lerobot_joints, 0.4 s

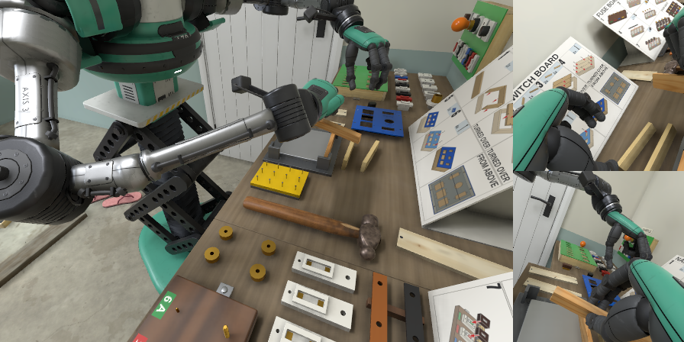R joints 44 45 -44 107 113 -50 -43, 446 -9 942, -10 60 -79, 28 78 56, 5, tips 15 37 124, 23 56 126, 6 56 125, -10 42 56, -22 42 51. L joints 82 66 -77 115 75 -37 14, 540 132 976, 21 -24 -95, -74 60 -31, 50, tips 15 -14 124, 24 -79 125, 6 -79 126, -10 -41 66, -21 -39 59. Torso joints 236. Base. Camera 536 -516 1185, -32 72 -62, 92 39 -2
{"right_j1.pos": 43.8, "right_j2.pos": 45.3, "right_j3.pos": -43.8, "right_j4.pos": 106.7, "right_j5.pos": 112.7, "right_j6.pos": -49.7, "right_j7.pos": -43.4, "right_grip.pos": 5, "right_thumb_x.pos": 14.9, "right_thumb_y.pos": 36.6, "right_thumb_z.pos": 124.3, "right_index_x.pos": 23.0, "right_index_y.pos": 56.0, "right_index_z.pos": 125.6, "right_middle_x.pos": 6.1, "right_middle_y.pos": 56.4, "right_middle_z.pos": 124.6, "right_ring_x.pos": -10.3, "right_ring_y.pos": 41.9, "right_ring_z.pos": 56.4, "right_little_x.pos": -21.9, "right_little_y.pos": 41.8, "right_little_z.pos": 51.1, "left_j1.pos": 82.3, "left_j2.pos": 66.0, "left_j3.pos": -76.9, "left_j4.pos": 114.9, "left_j5.pos": 75.2, "left_j6.pos": -36.9, "left_j7.pos": 14.2, "left_grip.pos": 52, "left_thumb_x.pos": 14.9, "left_thumb_y.pos": -13.9, "left_thumb_z.pos": 124.5, "left_index_x.pos": 24.1, "left_index_y.pos": -79.3, "left_index_z.pos": 125.2, "left_middle_x.pos": 6.3, "left_middle_y.pos": -79.3, "left_middle_z.pos": 125.6, "left_ring_x.pos": -9.7, "left_ring_y.pos": -40.5, "left_ring_z.pos": 66.3, "left_little_x.pos": -21.4, "left_little_y.pos": -38.5, "left_little_z.pos": 59.0, "t1.pos": 236.1, "forward.pos": 0.0, "left.pos": 0.0, "turn_left.pos": 0.0}

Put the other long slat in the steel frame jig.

{"right_j1.pos": 48.0, "right_j2.pos": 50.7, "right_j3.pos": -54.3, "right_j4.pos": 120.6, "right_j5.pos": 81.2, "right_j6.pos": -36.1, "right_j7.pos": -2.5, "right_grip.pos": 0, "right_thumb_x.pos": 17.9, "right_thumb_y.pos": 57.5, "right_thumb_z.pos": 116.3, "right_index_x.pos": 21.3, "right_index_y.pos": 43.9, "right_index_z.pos": 121.6, "right_middle_x.pos": 5.6, "right_middle_y.pos": 47.8, "right_middle_z.pos": 120.2, "right_ring_x.pos": -10.5, "right_ring_y.pos": 42.2, "right_ring_z.pos": 56.2, "right_little_x.pos": -21.5, "right_little_y.pos": 41.8, "right_little_z.pos": 51.1, "left_j1.pos": 86.0, "left_j2.pos": 66.0, "left_j3.pos": -76.4, "left_j4.pos": 114.7, "left_j5.pos": 69.2, "left_j6.pos": -54.1, "left_j7.pos": 28.9, "left_grip.pos": 52, "left_thumb_x.pos": 15.0, "left_thumb_y.pos": -13.6, "left_thumb_z.pos": 124.5, "left_index_x.pos": 24.1, "left_index_y.pos": -79.6, "left_index_z.pos": 125.1, "left_middle_x.pos": 6.3, "left_middle_y.pos": -79.4, "left_middle_z.pos": 125.6, "left_ring_x.pos": -9.7, "left_ring_y.pos": -40.5, "left_ring_z.pos": 66.3, "left_little_x.pos": -21.2, "left_little_y.pos": -38.5, "left_little_z.pos": 59.1, "t1.pos": 236.0, "forward.pos": -0.1, "left.pos": 0.1, "turn_left.pos": 0.0}
